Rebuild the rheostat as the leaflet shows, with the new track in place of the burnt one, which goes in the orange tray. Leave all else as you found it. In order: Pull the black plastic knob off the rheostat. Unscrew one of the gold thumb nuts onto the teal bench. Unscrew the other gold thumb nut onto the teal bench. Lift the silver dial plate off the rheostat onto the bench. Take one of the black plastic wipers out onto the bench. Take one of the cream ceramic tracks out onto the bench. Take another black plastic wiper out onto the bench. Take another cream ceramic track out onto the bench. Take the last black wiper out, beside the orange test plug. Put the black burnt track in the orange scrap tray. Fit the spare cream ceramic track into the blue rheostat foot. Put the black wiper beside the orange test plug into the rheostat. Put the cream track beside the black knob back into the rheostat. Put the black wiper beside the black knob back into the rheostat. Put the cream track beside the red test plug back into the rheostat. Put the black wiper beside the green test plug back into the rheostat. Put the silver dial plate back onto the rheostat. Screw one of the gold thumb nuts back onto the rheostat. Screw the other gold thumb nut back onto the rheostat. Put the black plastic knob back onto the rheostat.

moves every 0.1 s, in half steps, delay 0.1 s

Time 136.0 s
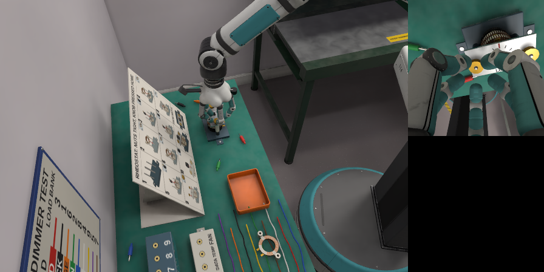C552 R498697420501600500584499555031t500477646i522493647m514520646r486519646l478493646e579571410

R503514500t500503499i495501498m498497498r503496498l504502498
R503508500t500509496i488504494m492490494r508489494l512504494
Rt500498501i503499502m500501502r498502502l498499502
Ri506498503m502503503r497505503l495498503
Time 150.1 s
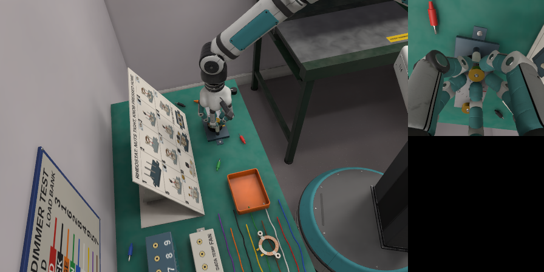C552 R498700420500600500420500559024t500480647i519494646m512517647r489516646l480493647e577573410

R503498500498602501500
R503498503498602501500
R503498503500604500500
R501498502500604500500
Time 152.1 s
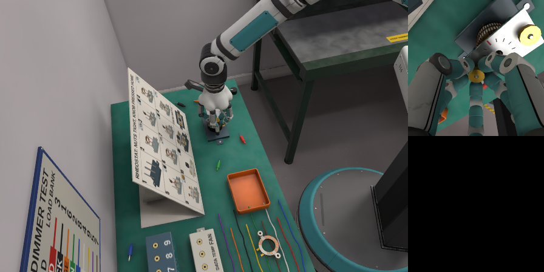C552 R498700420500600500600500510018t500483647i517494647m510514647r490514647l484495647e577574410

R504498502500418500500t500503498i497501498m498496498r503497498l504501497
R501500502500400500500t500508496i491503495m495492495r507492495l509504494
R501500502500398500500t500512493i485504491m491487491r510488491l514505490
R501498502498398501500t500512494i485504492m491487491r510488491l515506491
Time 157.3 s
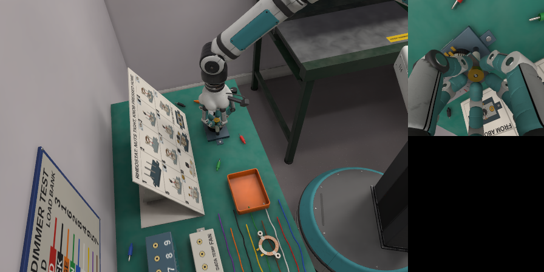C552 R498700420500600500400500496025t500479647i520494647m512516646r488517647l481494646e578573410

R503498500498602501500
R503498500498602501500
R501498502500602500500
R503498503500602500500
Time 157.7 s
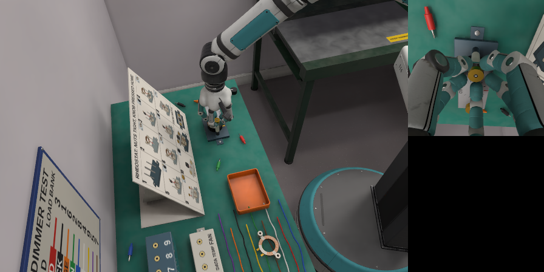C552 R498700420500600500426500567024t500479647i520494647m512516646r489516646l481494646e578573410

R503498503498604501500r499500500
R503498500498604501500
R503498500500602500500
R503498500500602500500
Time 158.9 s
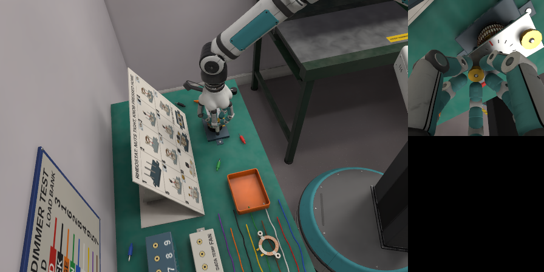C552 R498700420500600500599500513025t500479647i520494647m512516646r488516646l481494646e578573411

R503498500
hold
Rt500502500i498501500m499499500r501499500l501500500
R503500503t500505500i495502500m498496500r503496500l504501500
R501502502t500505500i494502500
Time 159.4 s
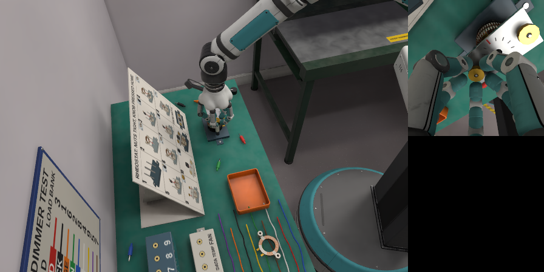C552 R498700420500600500600500509023t500480647i519494647m511516646r488516646l481494646e577573410

R501502502500498500500t500505500i494502500m497496500r503496500l505501500
R503500500500490500500t500500499i498500499m499500500r503496500l505502500
R503500500500456500500t500503498i494501497m497496498r503496498l504501498
R503500500500418500500t500508496i489503493m494491494r506492494l509504494
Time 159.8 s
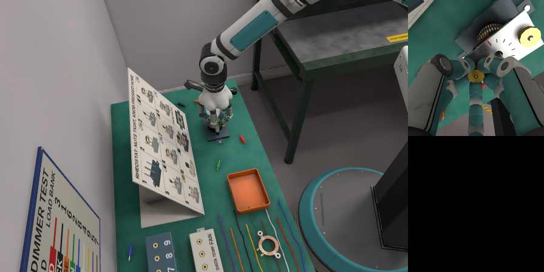C552 R498700420500600500599500517018t500483647i516495648m510514647r490513648l484494648e577574410

R501500502500400500500t500512494i483505490m491487491r509488490l514506490
R501498502500398500500i483504490m491487491
R503498503498398501500
R503498503498396501500r510489492
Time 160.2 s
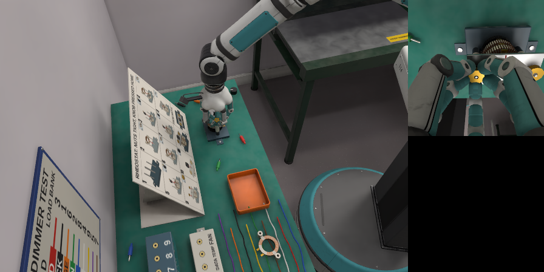C552 R498700420500600500562500579015t500485646i515497647m510513646r490512646l486495646e577574410

R501498502500396500500i484502491
R503498500500398500500
R503498500500398500500
R501498502500398500500
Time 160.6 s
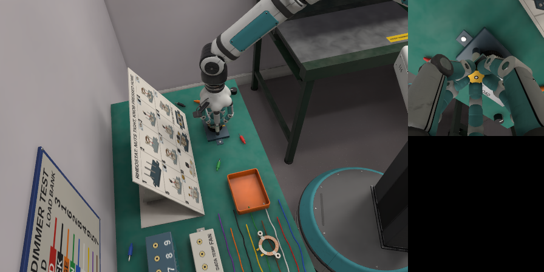C552 R498700420500600500488500599015t500485646i515497647m510513646r491512646l486494646e577574410

R501498502500398500500t500509495l513507492
R501498502500396500500
R501498502500396500500
R501498502500398500500
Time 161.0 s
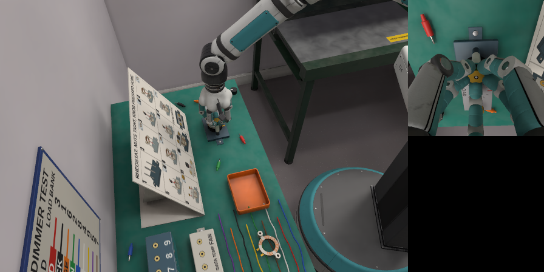C552 R498700420500600500421500562015t500485646i515496647m510513646r491512646l485495646e577574411

R501498502500398500500
R501498502500398500500
R503498500500398500500
R503498500500396500500i483501491r510489491l513508492
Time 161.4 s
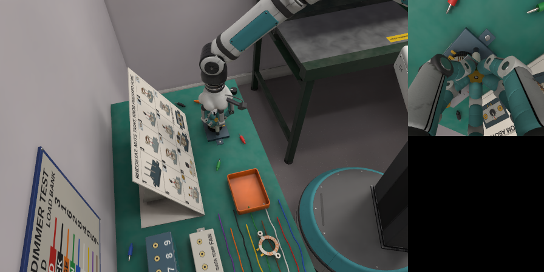C552 R498700420500600500401500489015t500485646i515496647m510512646r491512646l485495646e577574411

R503498500500396500500
R503498500500398500500
R503498500500398500500
R503498500500398500500
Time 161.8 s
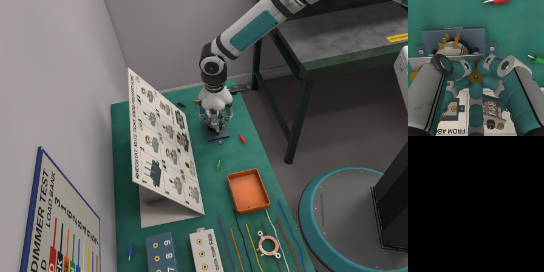C552 R498700420500600500437500422015t500485646i515496647m510512646r491512646l485496646e577574411

R503498500500398500500
R503498500500396500500i484502491r510489492l514506492
R503498500500396500500
R503498500500398500500
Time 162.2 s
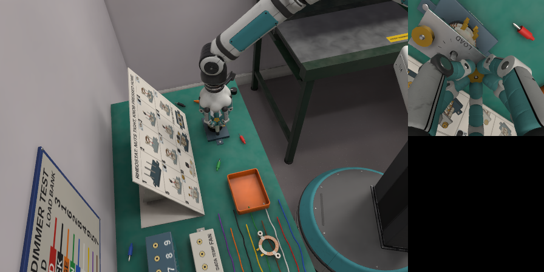C552 R498700420500600500510500401015t500485646i515495647m510512646r491512646l485496646e577574411

R503498500500398500500
R503498500498398501500
R503498500498398501500
R503498500500404500500m490489492l514506491
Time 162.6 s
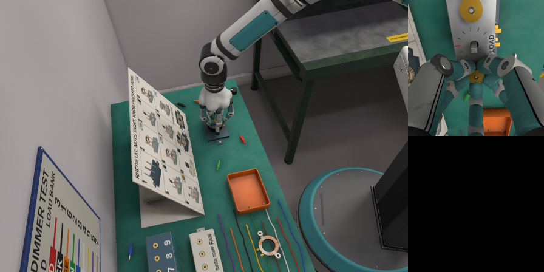C552 R498700420500600500577500436015t500485646i515495647m510512646r491512646l485495646e577574411

R503498500500440500500
hold
R504498502500496500500
hold
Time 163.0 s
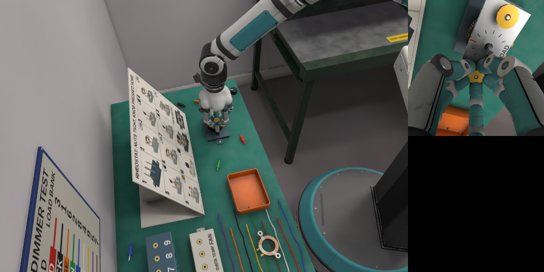C552 R498700420500600500595500468015t500485646i515495647m510512646r491512646l485495646e577574410

hold
R503496500500502500500t500507496i488502494m492492494r507492494l510504494
R503494500498510501500t500503499i496501498m497497498r502497498l504502498
R501494502498546501500t500499500i501500500m500501500r500501500l499500500
R501494502500582500500
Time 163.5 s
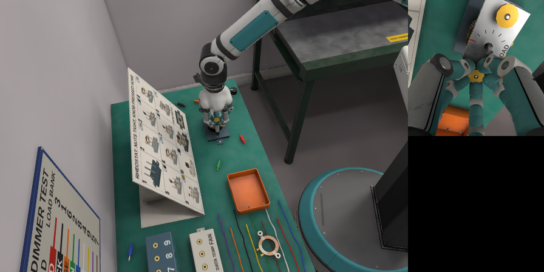C552 R498700420500600500594500466015t500484646i515495647m510513646r491512646l485495646e577574410

R503496503500600500500m500500499r499500500l499500500
R503496500500602500500t500500499i500500499m500500499r499500499
R503498500500602500500t500498499i502499499m502502499r498501499l497499499
R501498502500604500500t500497499i502499499m502502500l498499499
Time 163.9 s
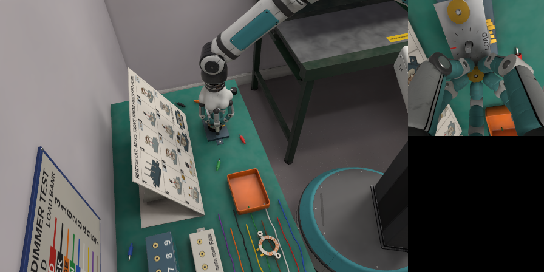C552 R498700420500600500551500414019t500483647i517495647m511513646r490514646l483495647e578573410

R503498503500604500500t500498500
R503498503500602500500i502500500
R503498500498602501500m500501501r499501501l499500501
R503498500498602501500
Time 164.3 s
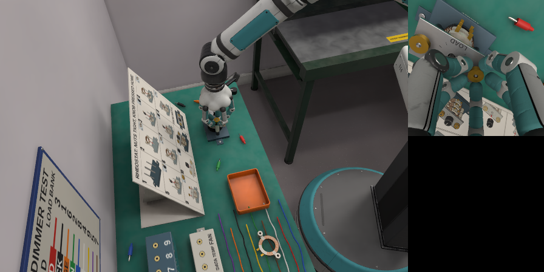C552 R498700420500600500475500403023t500480646i519494646m512515646r489515646l481494646e578573410

R501498502500602500500r499501501
R501498502500602500500
R501498502500604500500
R504498502500604500500l500499500
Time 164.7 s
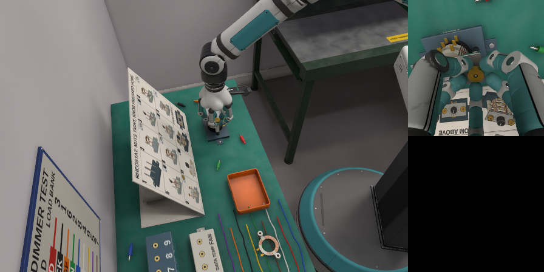C552 R498700420500600500414500449024t500480646i520494646m512516647r488516646l481495646e578573410

R504498502498602501500
R501498502498602501500
R501498502500602500500
R501498502500602500500
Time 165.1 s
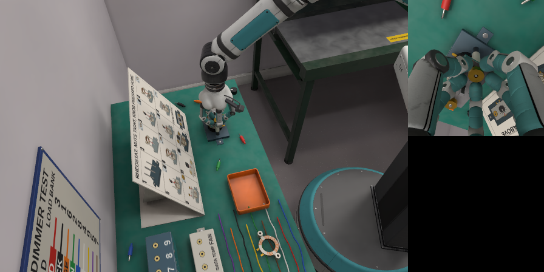C552 R498700420500600500406500534024t500480646i520494646m512516647r488516647l481494646e578573410

R501498502498602501500
R504498502498604501500
R504498502500604500500
R501498502500602500500
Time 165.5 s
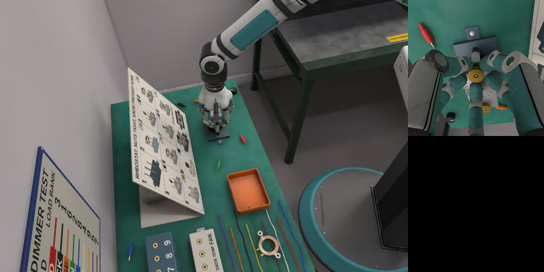C552 R498700420500600500448500586024t500480646i520494646m512516647r488516646l481494646e578573410

R501498502498602501500
R501498502498602501500
R503498500500602500500
R503498500500602500500
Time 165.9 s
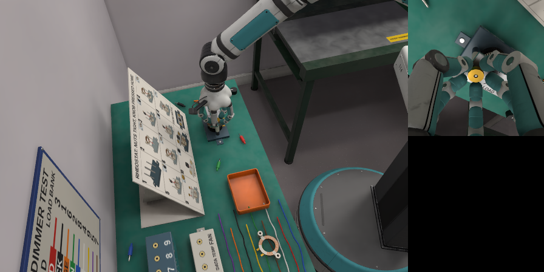C552 R498700420500600500523500597024t500480646i520494646m512516647r488516647l481494646e578573411

R504498502500604500500m500502500
R503498503500604500500m500501500
R501498502500602500500
R501498502498594501500
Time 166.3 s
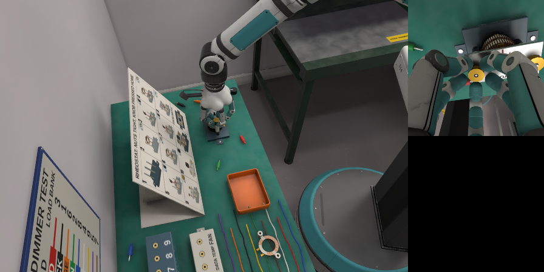C552 R498700420500600500585500552024t500480646i520494646m512516646r488516647l481494646e577573410

R503498500498560501500
hold
hold
hold
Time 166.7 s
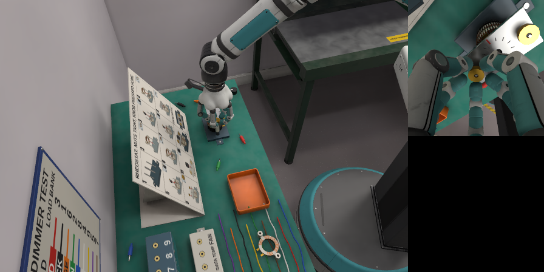C552 R498700420500600500600500509024t500480646i520494646m512516646r488516647l481494646e578573411

R501500502t500503500i497500500m498498500r502497500l503501500
R501502502t500504500i496501500m497496500r503496500l504501500
Rt500504500
R503498503500492500500t500504500i496501500m497496500r503496500l504501500
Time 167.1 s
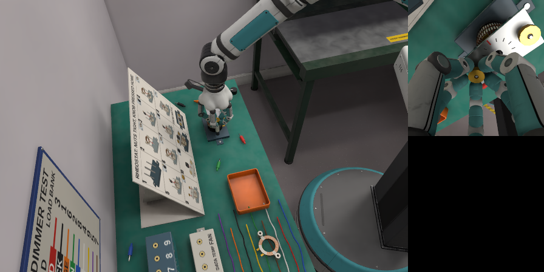C552 R498700420500600500600500509019t500483646i517494646m511515647r490514647l483495646e577574411

R503498503500454500500t500499500i495501500m500500499r500500499l504502500
R501498502500416500500t500502499i499500499m499498499r502498499l501501499
R503498500501402502500t500506497i494502496m496493496r506493496l507503496
R503498500501398502500t500510495i488504492m492488493r509488492l512505492
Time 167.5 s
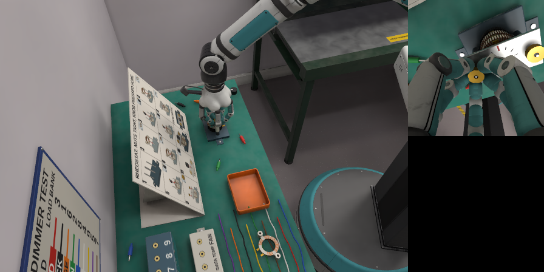C552 R498700420500600500587500550018t500483647i516495647m510515647r490513647l485494647e577574411

R501498502500398500500t500511494i485504491m490486491r510486490l515506491
R501498502500398500500
R501496502500396500500r509488491l513506492
R501496502500396500500m493486491
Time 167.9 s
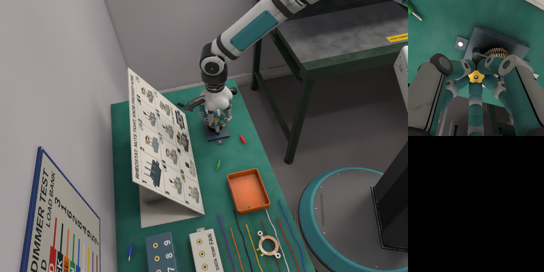C552 R498700420500600500527500596015t500485646i515496646m508514646r491512646l486494646e577574411

R501498502500398500500
R501496502500398500500
R503496500500398500500
R503498500500398500500
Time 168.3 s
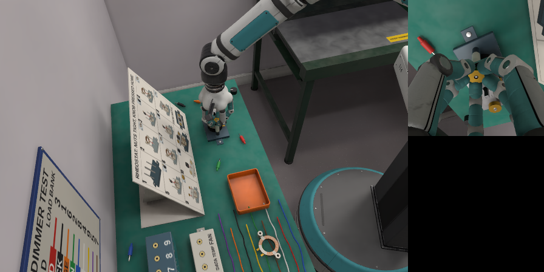C552 R498700420500600500451500587015t500485646i515496646m509513646r491512646l486494646e577574411

R503498500500396500500i486503492l512507492
R503496500500396500500
R503496500500398500500
R503498500500398500500
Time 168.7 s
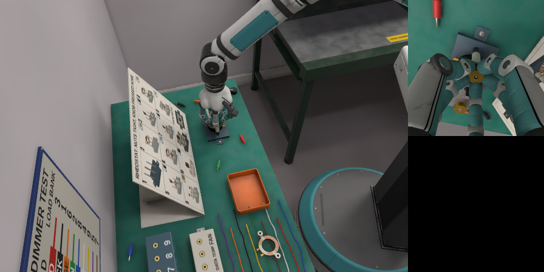C552 R498700420500600500402500518015t500485646i515495646m509513646r491512646l486494646e577573411

R503498500500398500500
R503498500500398500500
R503498500500398500500
R503498500500396500500
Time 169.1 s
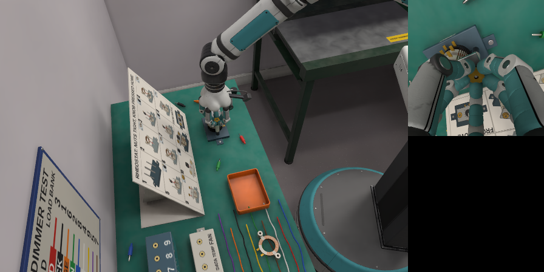C552 R498700420499600500412500452015t500484646i515495646m509513646r491512646l486495646e577573411

R503498500500396500500
R503498500500398500500
R503498500500398500500
R504498502501398502500
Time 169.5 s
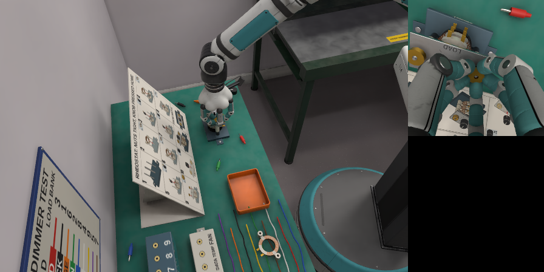C552 R498700420500600500481500402015t500484646i515495646m509513646r492512646l486495646e577574411

R504498502501398502500
R503498500500398500500i487503493m492486491r508487491l511507493
R501498502502398499500
R503498503500398500500
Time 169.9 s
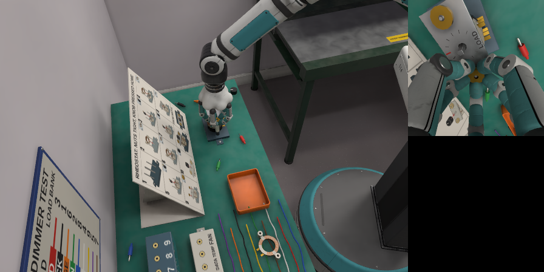C552 R498700420500600500547500412015t500484646i515495646m509513646r492512646l486495646e577574411

R503498500500396500500
R501496502500404500500
R501486502500440500500
R503476503
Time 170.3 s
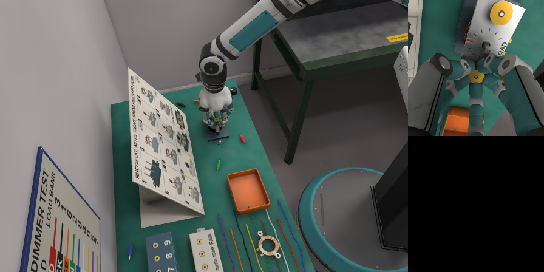C552 R498700420500600500593500464015t500484646i515495646m509513646r492512646l486495646e577574410

R504470502i487504493l511506494
R503470500
R501480502
hold
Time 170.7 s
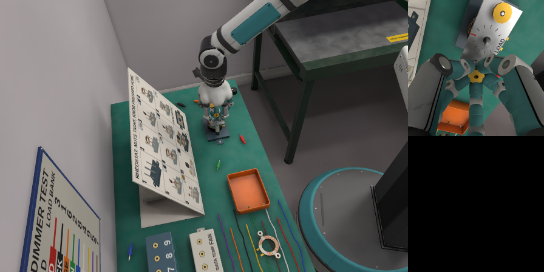C552 R498694420500600500595500468015t500484646i515495646m509513646r492512646l486495646e579571410

hold
hold
R520498509500514500500
R541498518500528500500
R561498528500534503500
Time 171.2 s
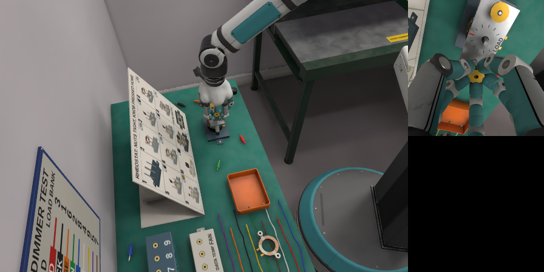C552 R499694420501600500593500464015t500484646i515495646m509513646r492512646l486495646e580569411

R576502533501534502500t501511494m492485491r507487492l511505494
R582514537500532500500
R579530536500532500500
R562550529500534500500
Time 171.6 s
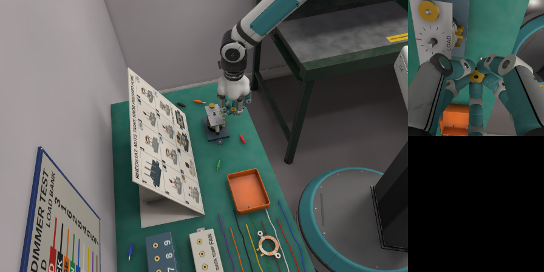C552 R514696427499600500581501442015t500484646i515495646m509513646r491512646l486494646e586561414

R542562520502534499500
R523566509502532499500
R511562504500530500500t501511494m491485490
R504552502500518500500
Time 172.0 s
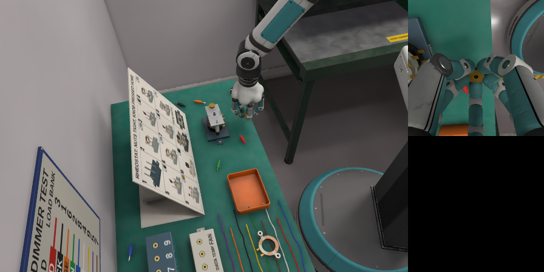C552 R524709431500600501564501423015t500484646i515495646m509513646r491511646l486494646e585565417

R503542500
R503530500
R501520502
hold
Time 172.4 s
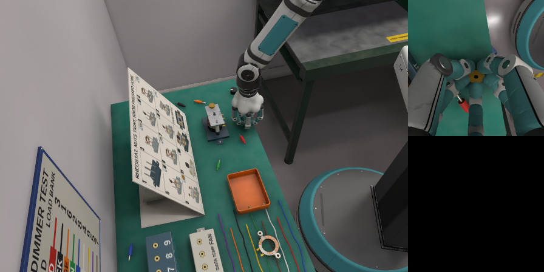C552 R524719431500600501557501418015t500484646i515495646m509513646r491511646l486494646e580572418

hold
hold
Rt500506497i493502497m495492495r504493496l506503497
Rt500499500i499500500m500499500r500499500l501500500
